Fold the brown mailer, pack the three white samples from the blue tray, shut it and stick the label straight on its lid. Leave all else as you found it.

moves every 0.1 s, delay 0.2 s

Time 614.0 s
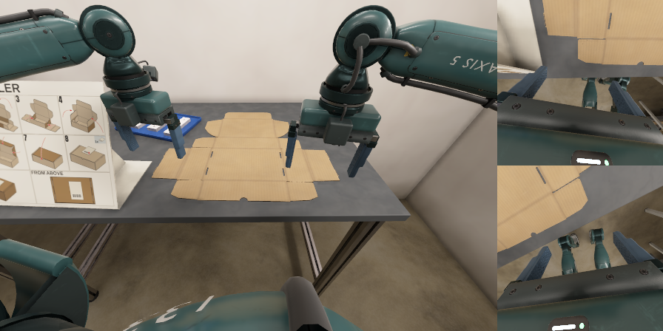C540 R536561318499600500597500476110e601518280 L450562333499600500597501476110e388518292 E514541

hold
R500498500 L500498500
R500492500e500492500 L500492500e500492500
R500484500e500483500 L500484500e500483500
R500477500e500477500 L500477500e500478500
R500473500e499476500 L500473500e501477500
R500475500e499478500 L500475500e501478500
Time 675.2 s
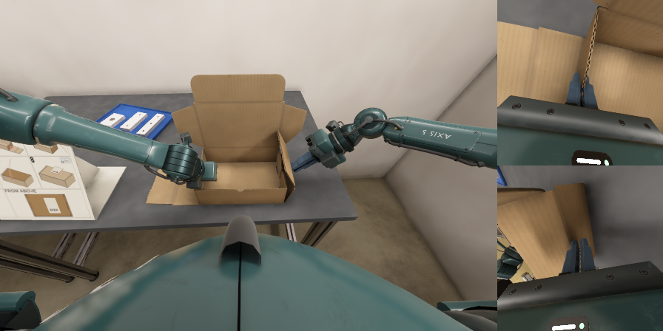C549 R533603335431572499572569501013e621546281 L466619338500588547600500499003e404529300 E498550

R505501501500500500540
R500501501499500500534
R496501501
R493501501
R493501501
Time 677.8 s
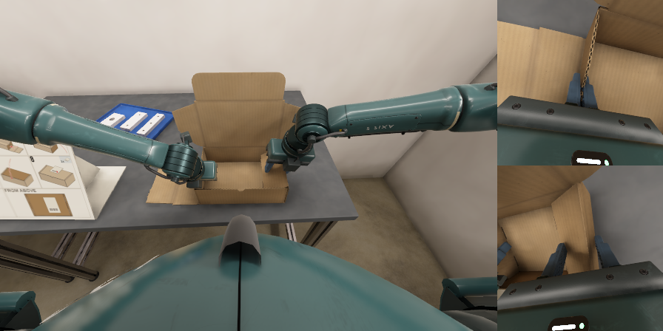C549 R521608337485595529599514506050e598532304 L466619338499588547600501500003e405529301 E498550

R506516506515504491500
R504511504510502495500
R502505503
hold
hold
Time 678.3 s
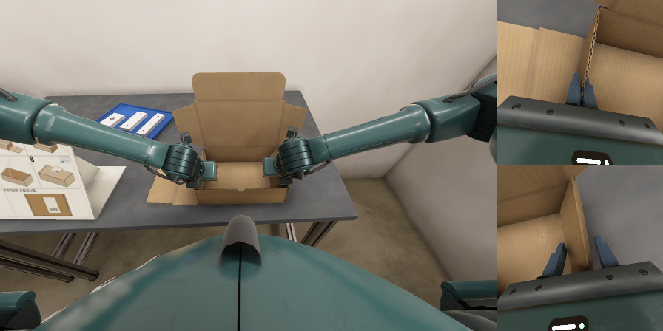C549 R523614339498587550600501502050e593535307 L466619338499588547600501500003e405529301 E498550

R503502502499501499460
R505502502500501499460
R506502502500500500460
R506501502500500500460
R507501503
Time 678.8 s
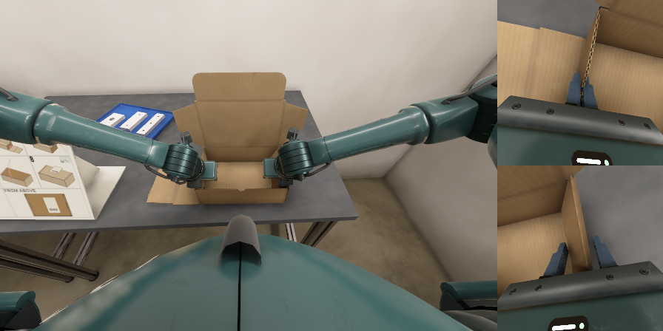C549 R524614338498587550600501502037e594536306 L466619338499588547600501500003e405529301 E498550

hold
hold
hold
hold
hold
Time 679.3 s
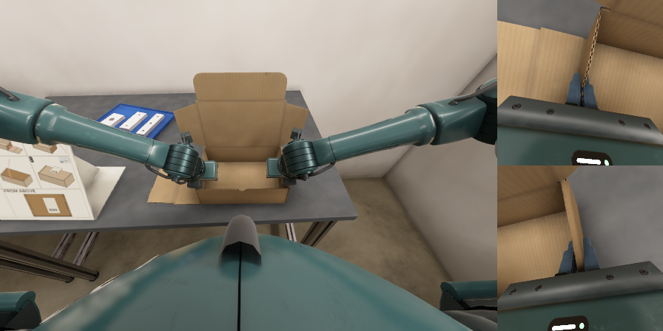C549 R526615339499587549600501501011e595535305 L466619338499588547600501500003e405529301 E498550

hold
hold
R498501501501499499510 L497512499499500503508
R500502501501499499507
R503502501
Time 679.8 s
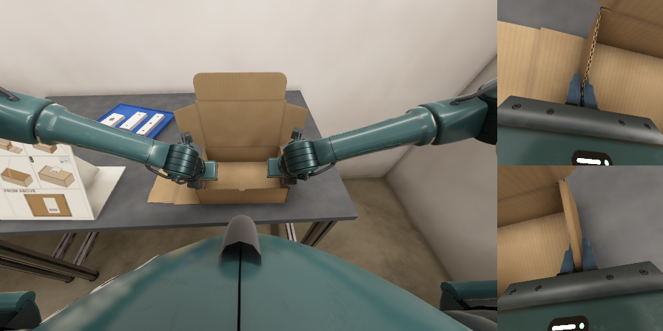C549 R526615339499587550600501501008e595535305 L466619338499588547600501500003e405529301 E498550

R506502501
R505505501
R504508501
R504512501
R504514501
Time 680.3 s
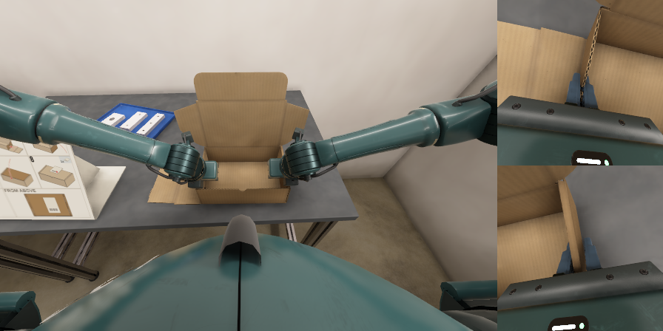C549 R527615339498586550600500502016e596536305 L466619338499588547600502500003e405529301 E498550

R504517501
R504519501 L497512499
hold
hold
R504516502
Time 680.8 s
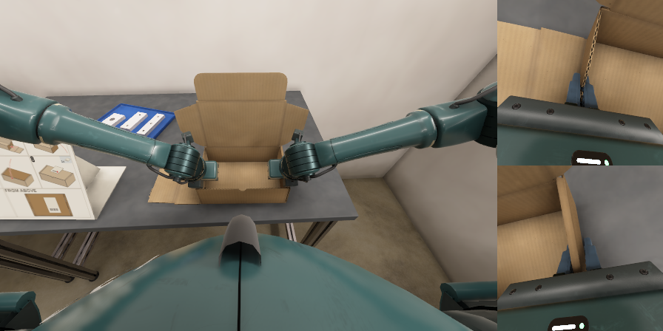C549 R527616339498587549600501502016e596537305 L466619338499588548600502500003e406529302 E498550

hold
hold
R503513502502500498484 L495504499499500502521e495506498
R501511502502500497500 L493498498e490505495
R500509503503501496500 L494496499e493503496
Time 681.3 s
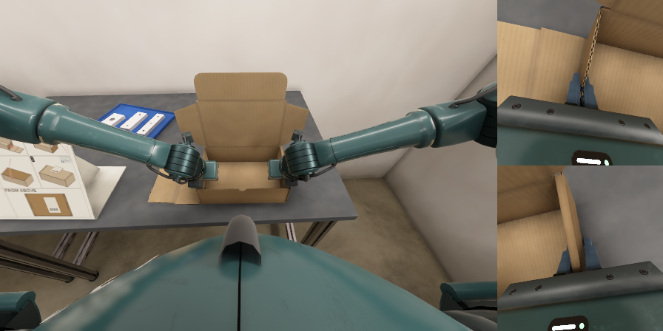C549 R527617339498588548600501502016e596536305 L466619338499588547600502500003e406529302 E498550

R498507503 L499495500499500501500e496499498
R498507503503501497500 L500484501493500500500e498487497
L499469501486499498500
L500460501483499498500
L499460499483499498500
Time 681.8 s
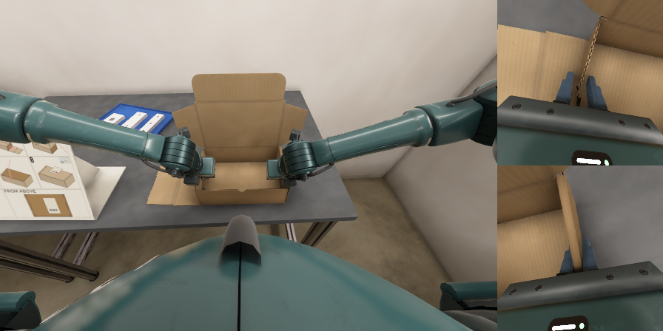C549 R526616338499588548600500503009e595536305 L464614337497591541600503500024e402529299 E498550

L488467498483499498500
L475476497484499498500
R502507502503501496500 L462487497486500499500
L458495496489500499500
L471500497494500500500
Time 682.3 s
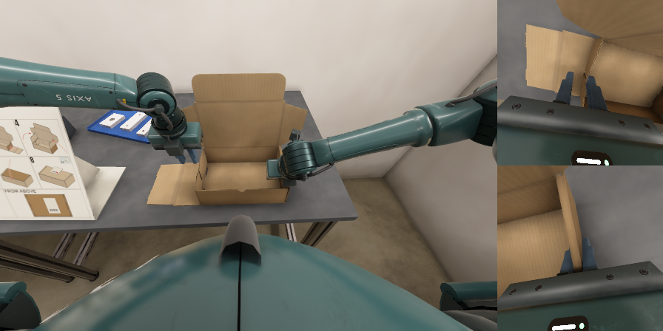C549 R526617338499588548600500503008e595536305 L455596336500599511600500502024e394519291 E498550

L489501499
hold
hold
hold
hold
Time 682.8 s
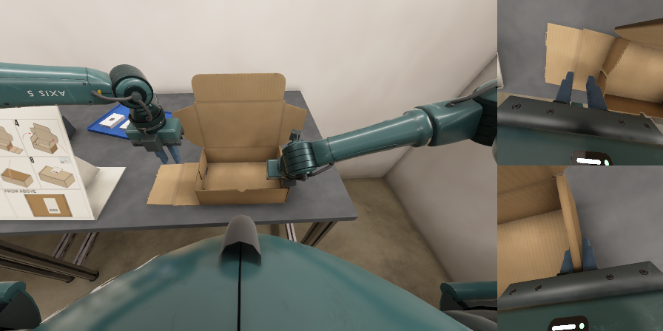C549 R526617338499588548600500503008e595536305 L447596335500600505600500502024e390520288 E498550

L500501502
L499501503
hold
hold
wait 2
R502507501
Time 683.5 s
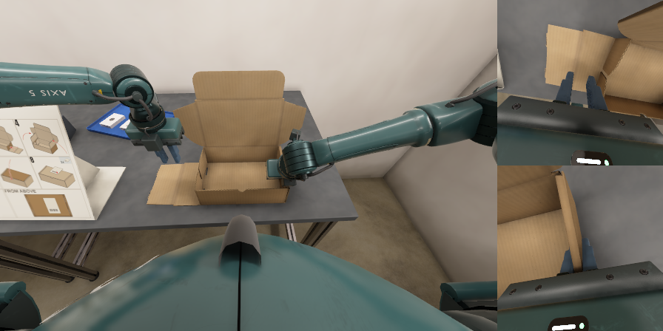C549 R526617339499588548600500503008e595536305 L447596335500600505600500502024e391520288 E498550

L491506500499500500476e497500497
L474516499498500500500e488505489
L461523499498500500500e481511483
L457525498498500500500e481514482
L457524498498500500500e483512482
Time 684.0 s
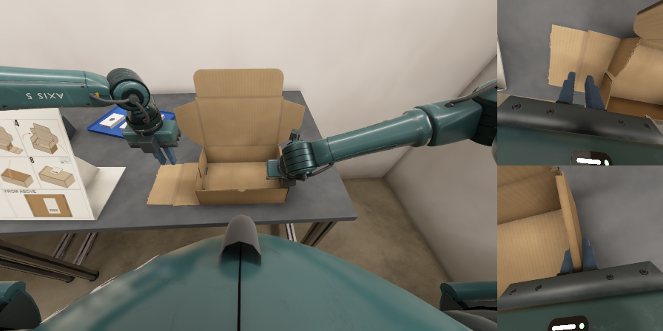C549 R526616338499588548600500502008e595536305 L440600335500600504600500502010e386522284 E498550

L457525498498500500500
L465528499498500500500
L479535499
L492533500
L498525500
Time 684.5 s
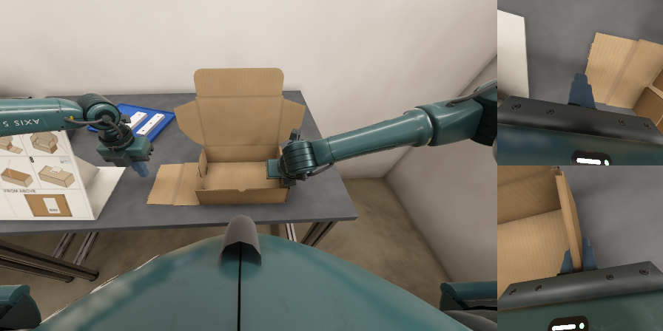C549 R526616339499588548600500502008e595536305 L420614334500600500600500502000e380529278 E498550

L500514501500500500500
hold
hold
L505505501
L510503501
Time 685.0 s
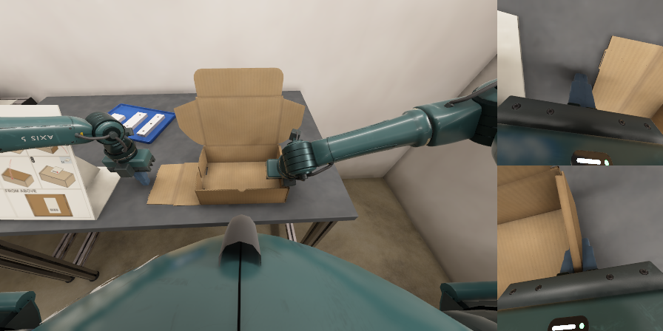C549 R526617339499588548600500502008e594536306 L419621334500600500600500501000e381532280 E498550

L516502502
L516502501
L513502500
L507501500
L506493500
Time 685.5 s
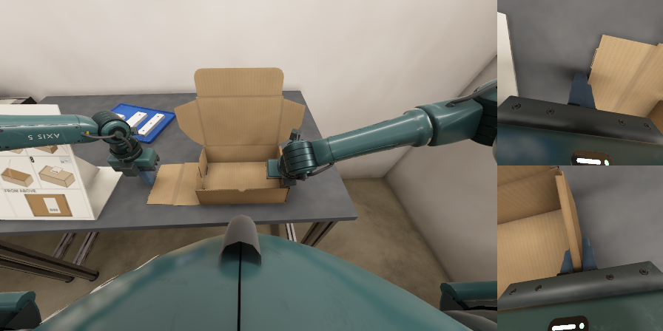C549 R526616339499588548600500502008e595536305 L424621334500600500600500501000e383532282 E498550

L507485500500500498500
L510478500500501492500e494492491
L514477500500501486500
L517480500500501482500
L520484500500500481500
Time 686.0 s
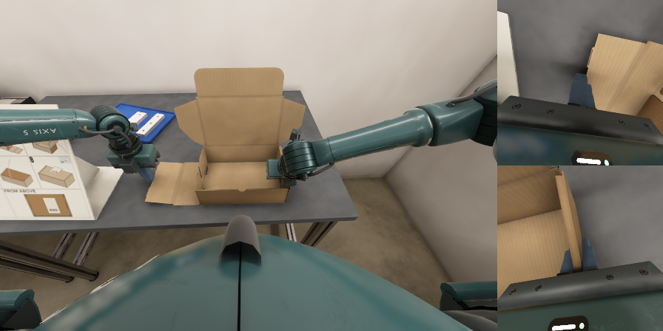C549 R526616338499588548600500502008e595536305 L425616334503600500600497502000e382530280 E498550

L523488500500500481500
L527492500500501482500
L531498500500501484500
L530505500500500486500
L519513500500500492500
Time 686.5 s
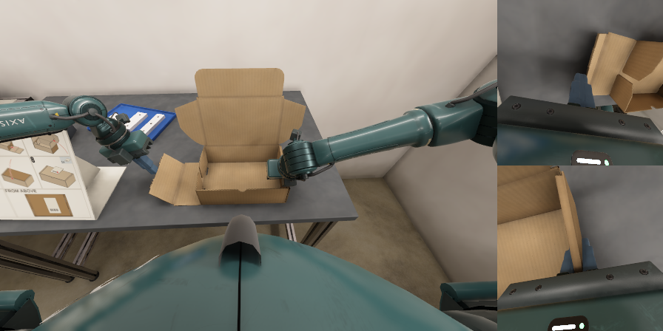C549 R526617339499588548600500502008e595536305 L434608334535594500594465501000e377533274 E498550

L508522500500500499500
L502523500499500508500e510498515
L499518500499500515500
L499514501499501519500
L499514500499500520500
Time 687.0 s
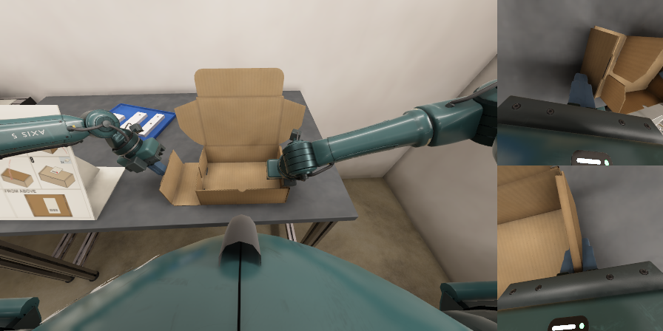C549 R526617338499588548600500502008e595537305 L440616334536593500593464502000e381534279 E498550

L500513501500500520500
L502511501500500518500
L506506501500500512500
L509503502
L508502501500500501500
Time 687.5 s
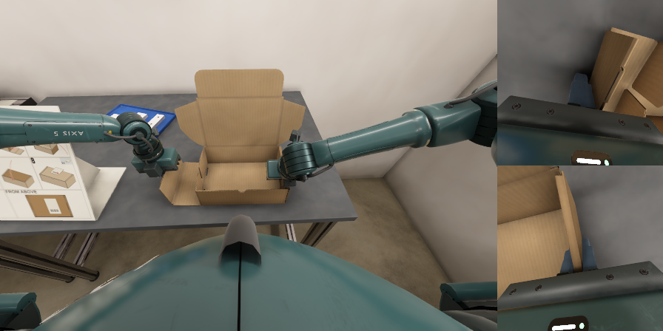C549 R526617339499588548600500502008e595537305 L440622334507600500600493501000e389531289 E498550

L507502501
hold
hold
hold
hold
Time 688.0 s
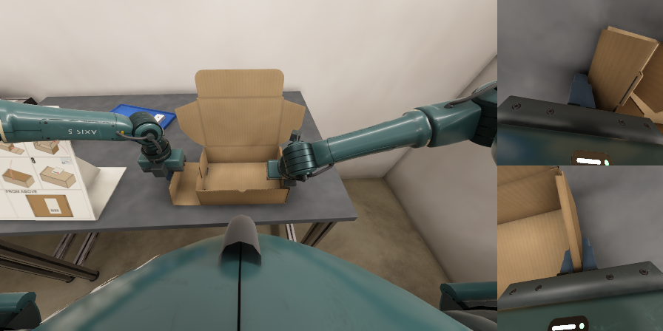C549 R526617339499588548600500502008e595537305 L442622334501600500600499502000e392530291 E498550

hold
L505501501
L506494501500501496500
L507486501500501493500
L508482501500500488500
L508483501500500484500
L509485500501500482500
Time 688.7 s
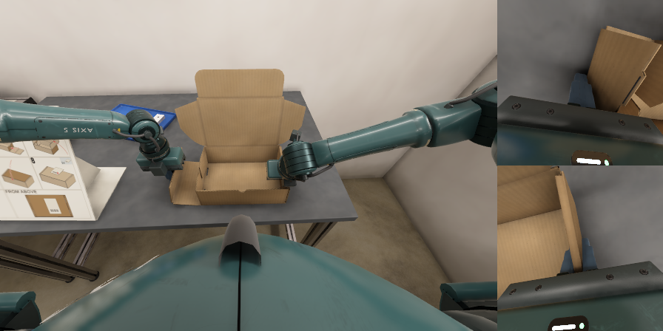C549 R526617338499588548600500502008e595537305 L443619334507600500600493501000e389530288 E498550

L509487501501500482500
L509488501500500482500e487505484
L509489501500500482500
L511489501501500482500
L512490501501500482500
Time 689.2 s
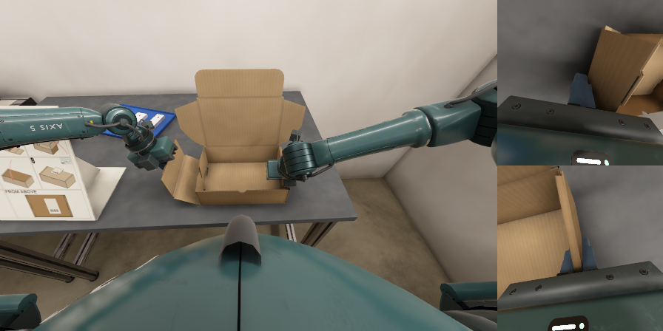C549 R526616338499588548600500502008e595536305 L447611334537593500593463502000e381533280 E498550

L514491501501500482500
L516491501500500483500
L518492501500500485500
L518493501500500489500
L512496501500500494500
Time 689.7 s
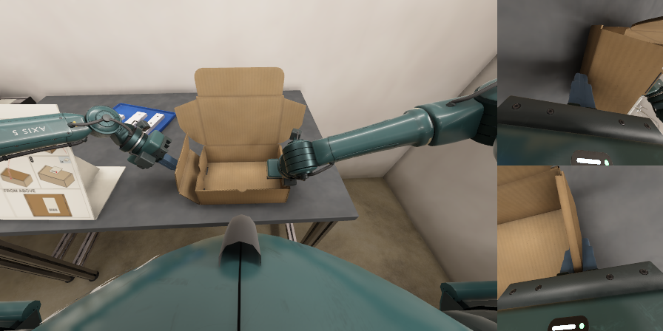C549 R526616338499588548600500502008e595536305 L455606334564577501577436501000e379539276 E498550

L506498501
hold
hold
L498500501500500500540
L495499501500500499540
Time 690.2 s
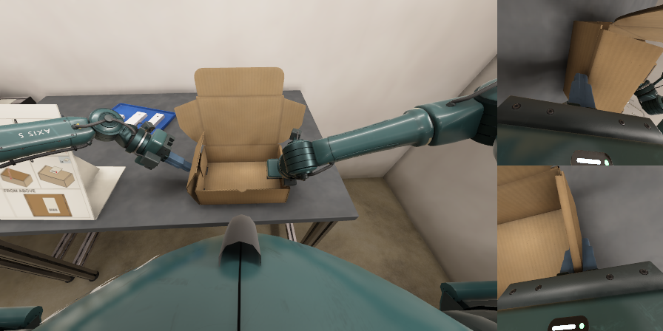C549 R526616338499588548600500502008e595536305 L459604334569572501572431501000e379540277 E498550

L494499501500500499540
L494498501500500500540
L494500500500500500540
L495501500500500500540
L499501500500500500535
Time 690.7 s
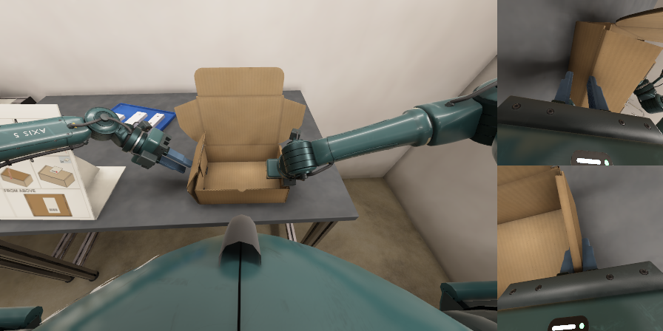C549 R526616339499588548600500502008e595536305 L456604334569572501572431501031e378540275 E498550

L504500500
L507500501
L507500501
hold
hold
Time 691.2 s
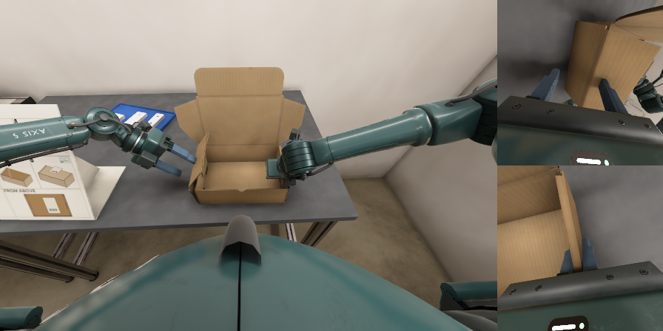C549 R526616339499588548600500502008e595536306 L457604334570572501572430501070e378540276 E498550

hold
hold
L512500500500500500480e505495508
L523499501500500501500e510494515
L526500501500500505500
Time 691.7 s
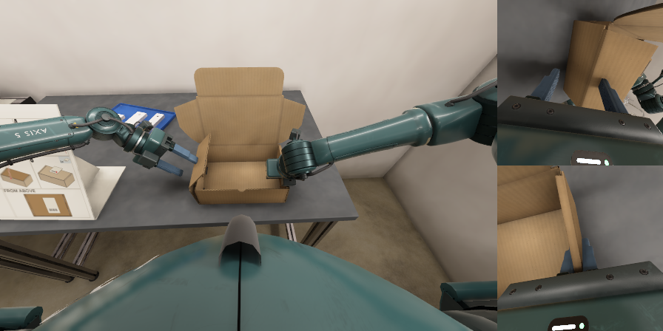C549 R526616339499588548600500502008e595536305 L458603334570572501572430501070e378540276 E498550

L521503500499500509500
L515504500499500513500
L509506500499500516500
L504506500500500518500
L503507501501500519500
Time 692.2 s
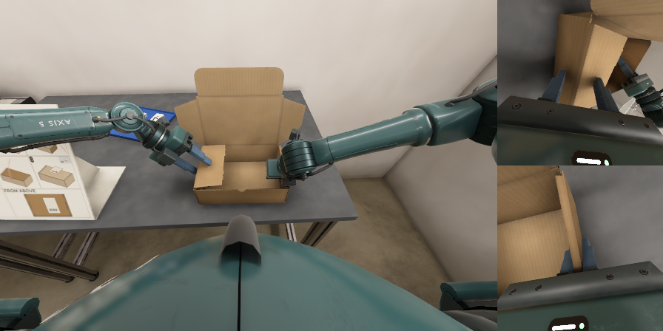C549 R526616339499588548600500502008e595536306 L469604334556583501583444502051e386533286 E498550

L502508502505499518500
L500509503510498516500
L499508504512498514500
L499508504512498514500
L500508504512498514500e515495511
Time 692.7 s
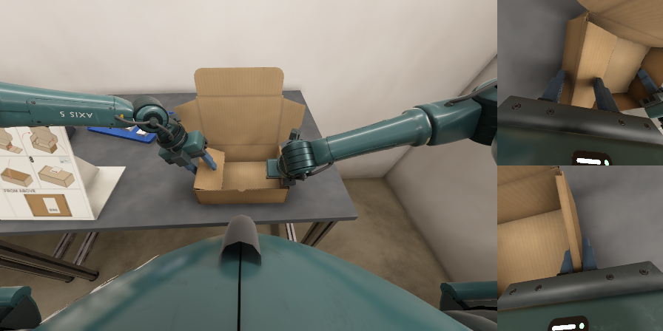C549 R526616339499588548600500502008e595536306 L469607335530595513595470499051e395523293 E498550

L499509504513498513500
L497512505514497512500
L495514505515496510500e510509509
L495515505515496509500e506520508
L495514505515496508500
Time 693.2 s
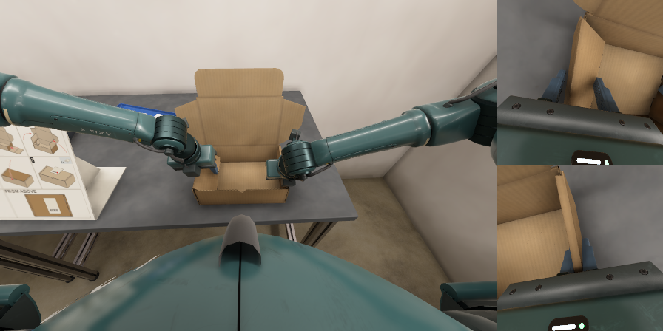C549 R526617339499588548600500502008e594536306 L469612337510594534600491498051e401521297 E498550

L497509504510498506500
hold
hold
hold
L496502501499499500460
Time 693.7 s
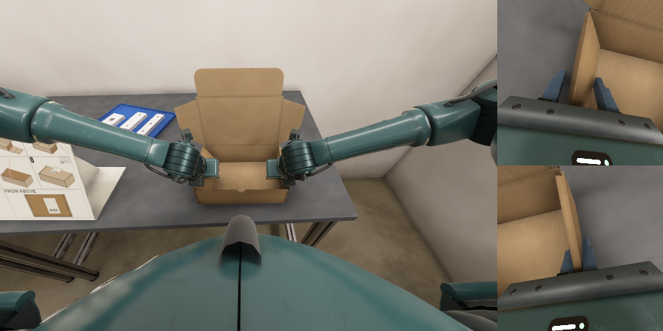C549 R526617339499588548600500502008e594536306 L468616338500586550600500501051e405528300 E498550

L495502501499499500460
L493502501500500501460
L492501502500500501460
L492501502500499501467
hold
hold
